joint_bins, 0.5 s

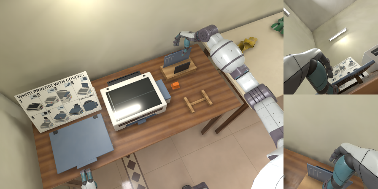R joints 57 32 -27 65 51 -62 15, 894 -342 201, 1 31 -95, 100 -5 -1, 75, tips 21 4 154, 30 100 155, 6 100 155. L joints -18 23 16 91 6 46 24, 465 496 74, 96 -5 -27, -27 1 -96, 16, tips 21 -9 153, 29 -44 130, 7 -47 128. Torso joints 556. Base. Camera 197 262 1251, 42 -19 -89, -44 -90 -1

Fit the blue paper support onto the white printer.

128 127 129 126 129 129 126 93 128 141 128 128 120 128 128 120 128 128 128 128 128 128 128 128 34 128 128 128 128 128 128 128 128 128 128 128 128 128
